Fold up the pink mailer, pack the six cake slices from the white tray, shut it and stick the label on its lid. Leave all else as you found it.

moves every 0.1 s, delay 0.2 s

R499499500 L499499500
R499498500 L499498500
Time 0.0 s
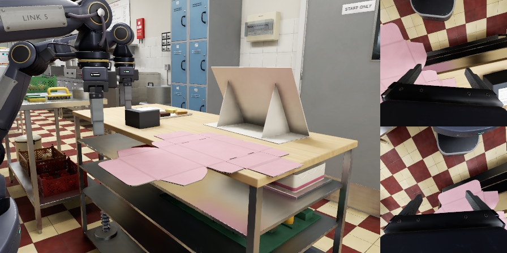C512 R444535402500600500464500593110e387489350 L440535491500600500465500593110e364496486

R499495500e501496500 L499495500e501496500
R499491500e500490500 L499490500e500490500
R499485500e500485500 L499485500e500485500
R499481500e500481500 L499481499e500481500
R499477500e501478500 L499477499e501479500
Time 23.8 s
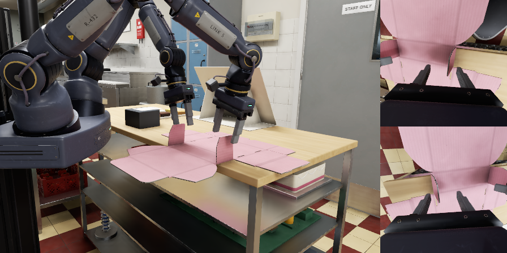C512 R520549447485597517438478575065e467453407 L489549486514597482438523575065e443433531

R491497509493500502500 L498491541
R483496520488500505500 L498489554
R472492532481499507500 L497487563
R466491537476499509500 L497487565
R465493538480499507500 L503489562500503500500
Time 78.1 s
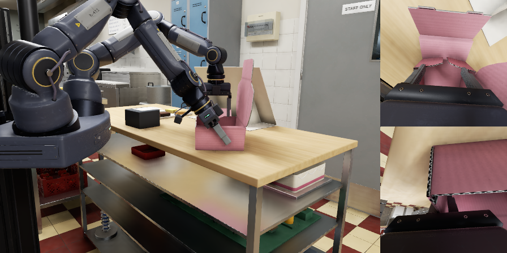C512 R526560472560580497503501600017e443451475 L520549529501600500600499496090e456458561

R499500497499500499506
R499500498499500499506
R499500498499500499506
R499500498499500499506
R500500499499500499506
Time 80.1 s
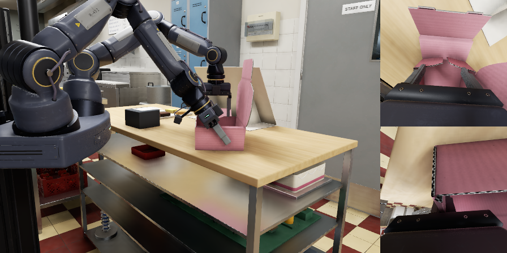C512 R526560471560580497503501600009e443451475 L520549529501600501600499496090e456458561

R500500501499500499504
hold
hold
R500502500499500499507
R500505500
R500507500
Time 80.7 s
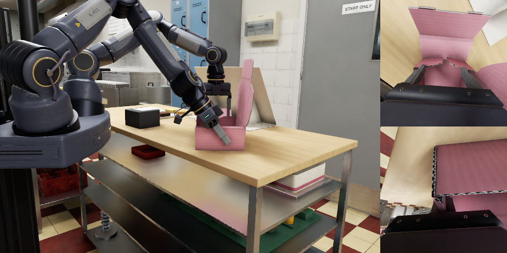C512 R526560471561580497503501600009e443451475 L520549529501600501600499496090e456458561

R500510500
R499512500
R499513500499500500507
hold
hold
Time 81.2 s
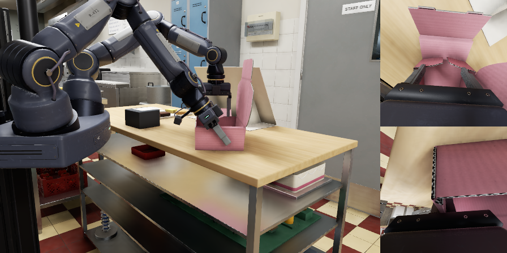C512 R526561471561579498503501600009e443452476 L520549529501600501600499496090e456458561

hold
hold
hold
hold
R500510500499500498515
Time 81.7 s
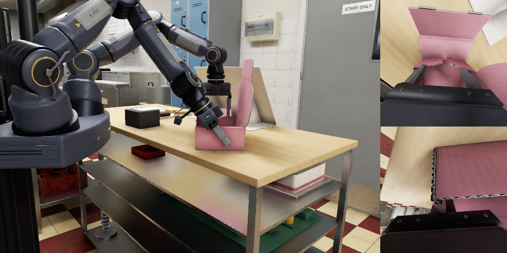C512 R526561471560580497503501600009e444452475 L520549529501600501600499496090e456458561

hold
R500510500
hold
R500508499499500498500
hold
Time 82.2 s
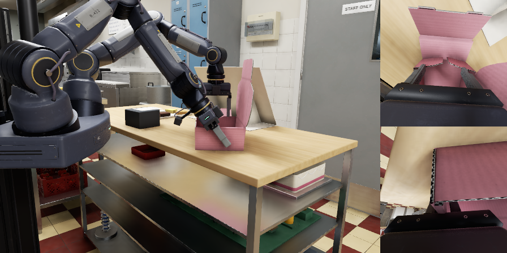C512 R526562471560580497503501600024e444452475 L520549529501600501600499496090e456458561

hold
R501508499498500497500
R500509498496500497500
R500510496493500497500
R500511495491500497500
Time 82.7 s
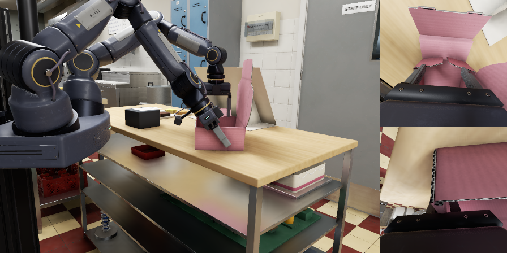C512 R526562471559581496503503600024e444452474 L520549529501600500600499496090e456458561

R500512495491501497500
R501512496494501497500
R501512499499501497500
R501511500502500496500
R501511500502501496500
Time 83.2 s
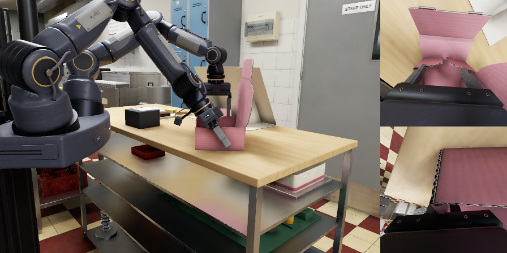C512 R525562469558580488502513599024e443454477 L520549529501600500600499496090e456458561

hold
hold
R501508499 L498495500500500501460
R501505499 L498484501499498500460
L499477509498491497460
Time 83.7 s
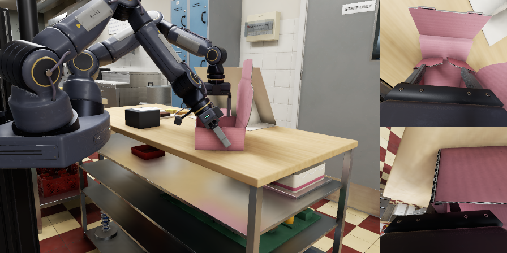C512 R525562470558581491502510599024e444453476 L520549529501600500600499496090e456458561

R501505499 L499477519496481494500
L498475531494470490460
L499472540492461487460
L500475543490457486464e460479516
L504484541487457487500
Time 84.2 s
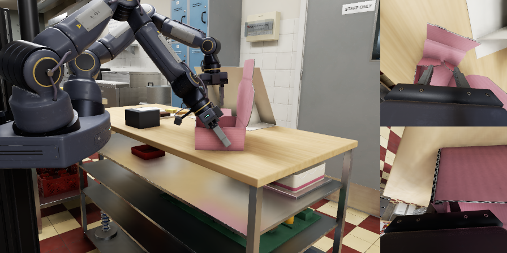C512 R526562470559580490503510599024e443453477 L519538538511599496596490527050e447451565

L508495536484458486500
L512503531481459486500
L513511526479461486500
L514515525479462485500
L511516519482468487500
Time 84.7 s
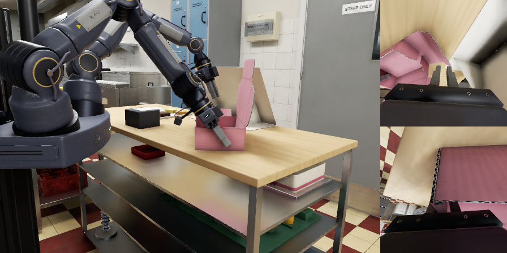C512 R526562470559580490503510599024e443453477 L524534557541591488547490588014e431444572

L508516513486475490500
L506523509492485494500
L505532508496493497500
L503534505499498499500
L501528502
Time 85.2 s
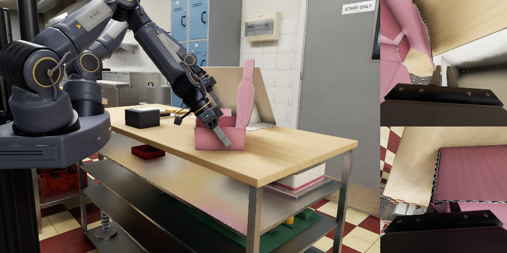C512 R526562470559580490503510599024e443453477 L529544566560579490504510599014e431447576

L499516499
L499506499
hold
hold
hold
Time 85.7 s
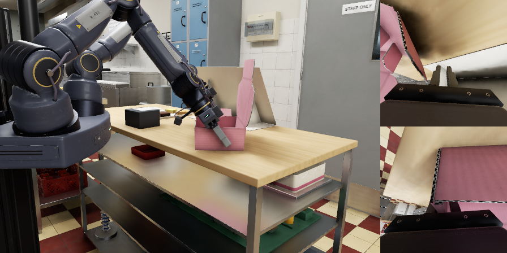C512 R526562470559580490503510599024e443453477 L529554567561579490503511599014e437454578

L500493480499500500538
L501487463498500500500
L501483464497500500500
L499484477496500500500
L498485481494500500500
L499484476493501500500
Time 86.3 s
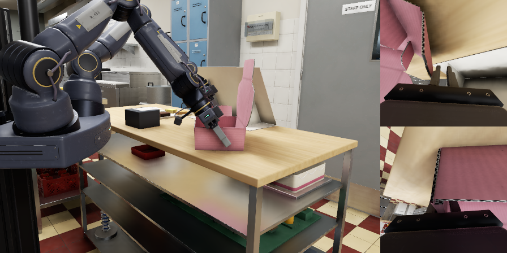C512 R526562470559580490503510599024e443453477 L530550557561578488503513599021e438449572

L499486471492501500500
L499490469491500500500
L499496470490500500500
L499501472490500500500
L499510479490500500500
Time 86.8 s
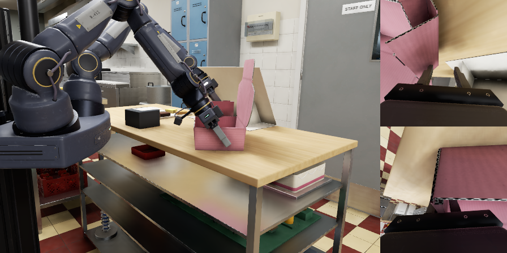C512 R526562470559580490503510599024e443453477 L529543545561576478503526597052e436447572

L500517482491500500500
L499514480497500501500
L499506475504501500500
L499500471508501500500
L499501475510500500500
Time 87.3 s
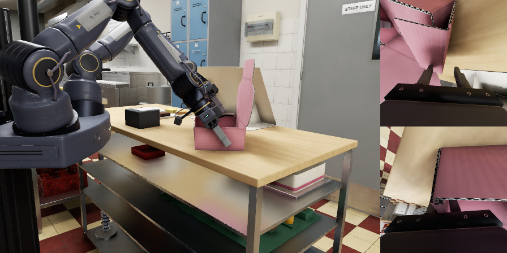C512 R526562470559580490503511599024e443453477 L529548534560573467503539592052e439453576

L498507481514500501500
L499514489518500500500
L499518496519500500500
L500519499518500500500
L500518501514500500500
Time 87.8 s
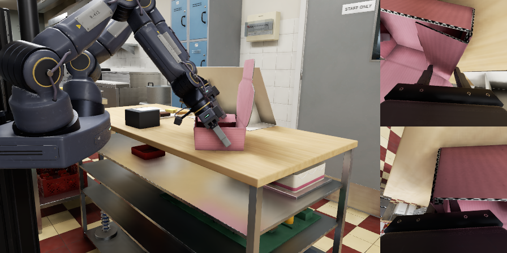C512 R526562470559580490503510599024e443453477 L528551523561577482503520598053e449442548

L500515503509500499500
L499510503
hold
hold
L500500500
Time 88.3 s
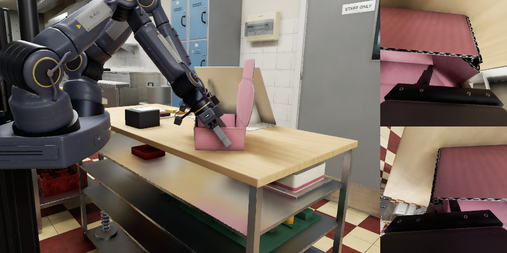C512 R526562470559580490503510599024e443453477 L528558523562579497504500600053e455443525

L500500501501500500463
L499501506
L498503512502499500500
L498502514
L499501510
L499502505
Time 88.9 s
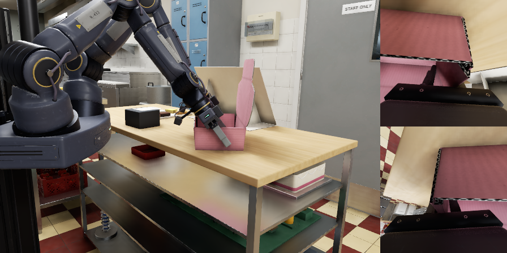C512 R526562470559580490503510599024e443453477 L528559526561579498504499600030e456443526

L500502504501500500500
L500502503501500500497
L500502503
hold
hold
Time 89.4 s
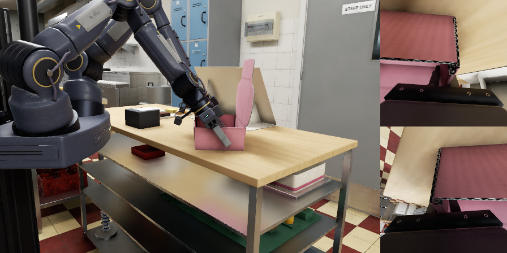C512 R526562470559580490503510599024e443453477 L528560528562579498504499600017e456444528

hold
hold
hold
hold
L500502502501499500495
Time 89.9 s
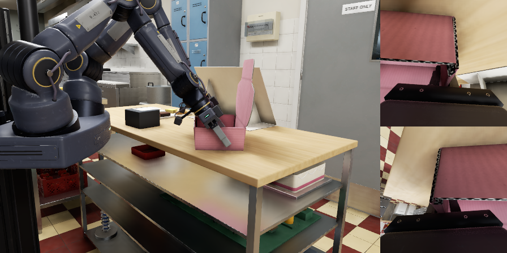C512 R526562470559580490503510599024e443453477 L528560528561579498504499600015e456444528

hold
L500501502501500500495
L500501502501500500504
hold
L500501501501500500504
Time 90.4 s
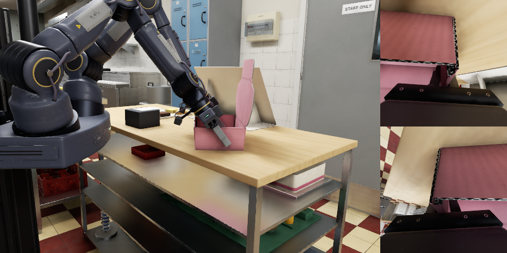C512 R526562470559580490503510599024e443453477 L528560528561579499504499600014e456444528

hold
L499501500501500500504
hold
L499500500501500499504
hold
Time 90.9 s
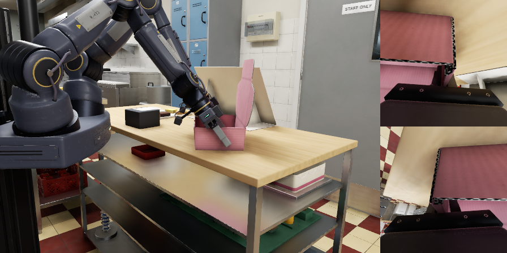C512 R526562470559580490503510599024e443453477 L528560529561579499503499600009e456444528

hold
L500500499
hold
L500501499501500500507
L500502499
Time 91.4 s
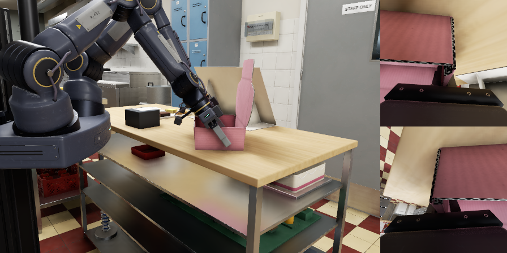C512 R526562470559580490503510599024e442453477 L528560529561579499503499600008e456444528

L500504499
L500507499
L500509499
L499511499
L499512499
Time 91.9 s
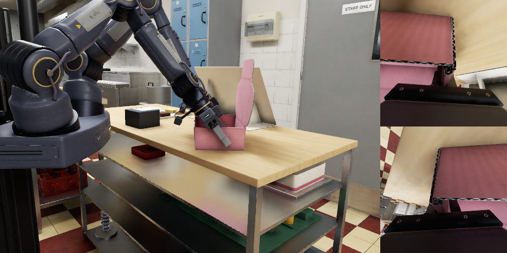C512 R526562470559580490503510599024e443453477 L528560529561579499503499600009e456444528

L499512499
L499512499
hold
hold
hold
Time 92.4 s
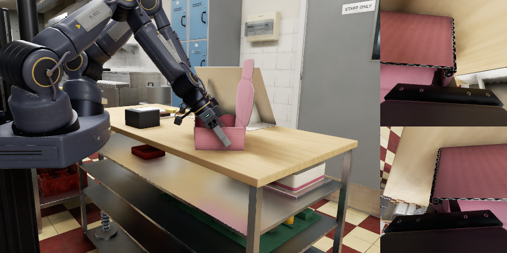C512 R526562470559580490503510599024e443453477 L528561529561579499503499600009e457445528

hold
L500511499501501500509
hold
hold
L500512499
hold
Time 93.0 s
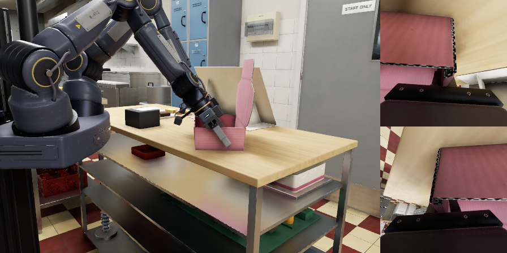C512 R526562470559580490503510599024e443453477 L528561529561579499503499600009e457445528

hold
L500509499500501498500
hold
hold
hold
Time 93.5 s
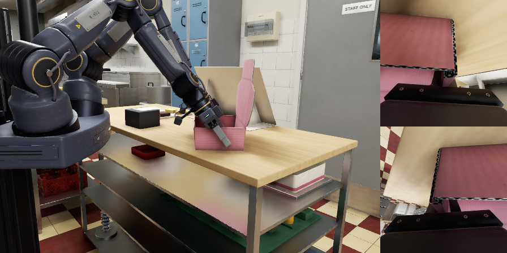C512 R526562470559580490503510599024e443453477 L528562529560580500503499600009e457445528

L500508499500501498514
hold
hold
hold
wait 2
L501507499501500497500
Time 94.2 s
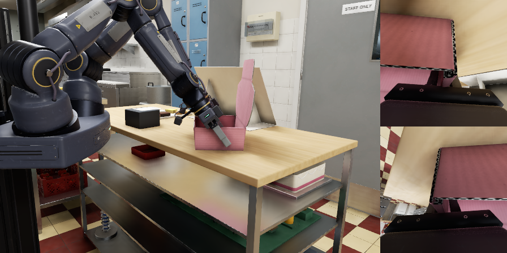C512 R526562470559580490503510599024e443453477 L528562529560580499503499600023e457445528

L501508500502500497500
L500509501504500497500
L500511503507500498500
L500512504509500498500
L501512504509500497500
hold
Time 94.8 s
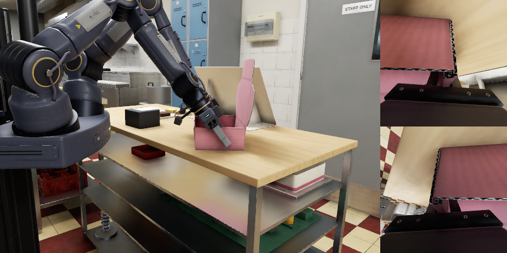C512 R526562470559580490503510599024e443453477 L528562529560580503503494600023e457445523

L501511499499500497500
L501511498497500497500
L501511499498500496500
hold
hold
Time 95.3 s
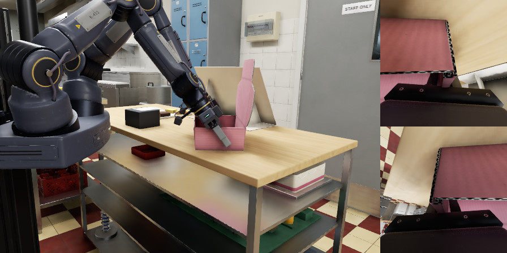C512 R526562470559580490503510599024e443453477 L528562530559581507504489599023e458446519

hold
R500501499500500498529 L500504499500500497530
R499496500 L500496499
R496486500 L497485499
R492473499 L492472500
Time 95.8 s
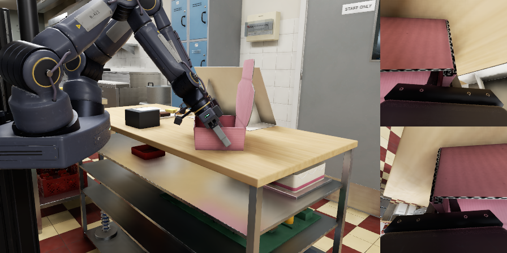C512 R526562470559580490503510599024e443453476 L528562530559581506504490599023e457445520

R487458496 L483457504
R486449492500498498500 L476452513500499499500
R490450482503491494500 L470461531498494502500
R494459473506484490500 L466479548497489505500
R499466463508478486500 L464492559496487506500
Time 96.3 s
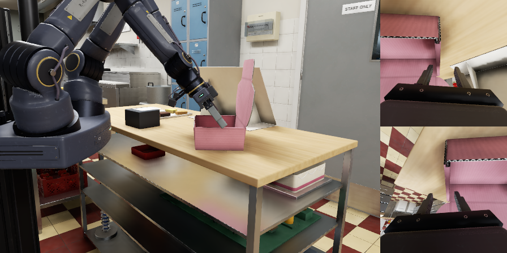C512 R521543468562578492501510600053e434441470 L520544534561579506502490599053e444434523

R501468458509475484500 L464498562496487506500
R501475462508478486500e517491471 L464500562496487506500
R501481470507484490500e519493471 L463500564496487506500
R500490485503492494500e512497483 L463500563496487506500
R500496494501497497500e506499494 L462501565496487506500
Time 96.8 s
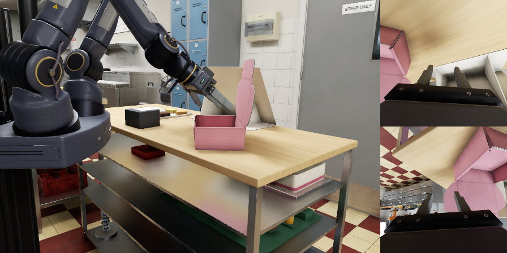C512 R520527450575561527466501594053e431431456 L503541564550586513481496598053e430428543

R499499500e502501500 L463501563496487506500
Re501501501 L463501565496487507500
L464500563496487507500
L463500563496487506500
L463500561496487506500
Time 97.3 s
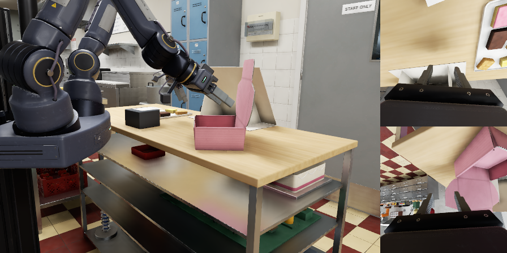C512 R520526448575558532461500592053e434430451 L485541598536592516459500591053e419429559

L463500562496487506500
L465500560497488506500
L469501553497489505500
L475500542498491504500
L482499529499494503500
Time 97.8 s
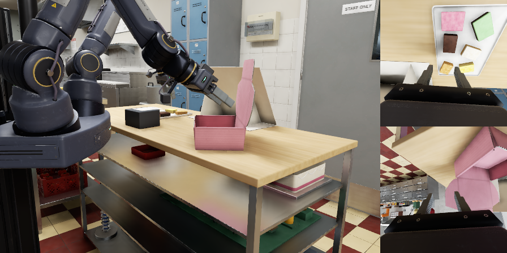C512 R520526448575558531461500592053e434430452 L467542629523596516440501580053e418435569

L491499514500497502500
L496499505
hold
hold
hold
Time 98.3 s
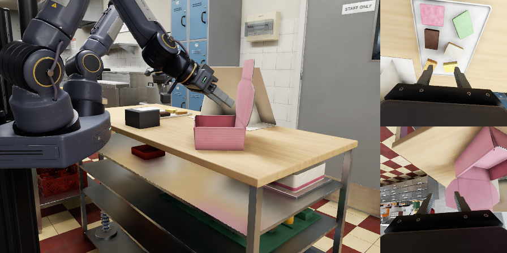C512 R520526448575558531461500592053e434430451 L462542640518597516434500575053e420440574

L499506492500501500500
L498513483500502500500
L497522474500503500500
L496528469500504500500
L497534469500504500500
L498535474500503500500
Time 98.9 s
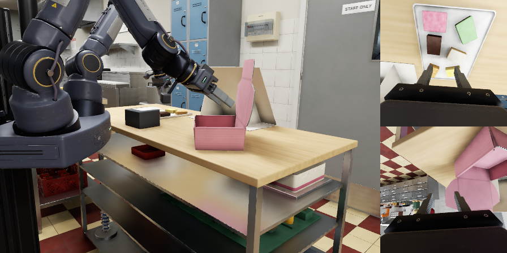C512 R520526448575558531461500592053e434430452 L461547635518597516436500577053e420439574

L498531485
L498525493
L499512499
L499503500
hold
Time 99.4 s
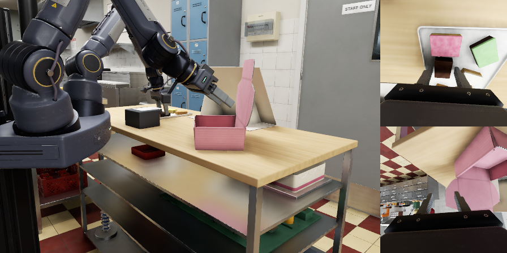C512 R520526448575558531461500592053e434430452 L460564625518597515439500579053e423444577

L499499499
L499499499500501500485
hold
hold
hold
hold
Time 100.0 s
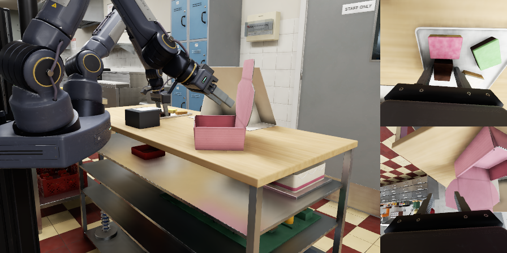C512 R520526448575558531461500592053e434430452 L460565625518597514440500580053e423444578

hold
L499497499
L499487499500499499497
L501475497500500499500
L506462489500503500500
L513459478500506500500
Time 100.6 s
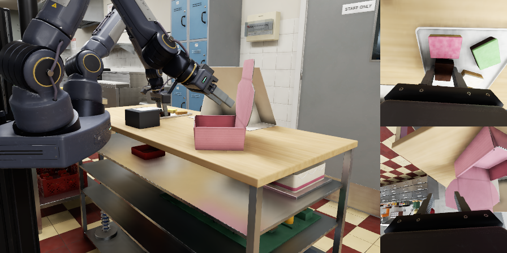C512 R521526448575558531461500592053e434430452 L460563625519597514439500580041e423443577

L524467462500510500500
L532480450500515500500
L538487441500517500500
L537489442500517500500
L538489440500517500500
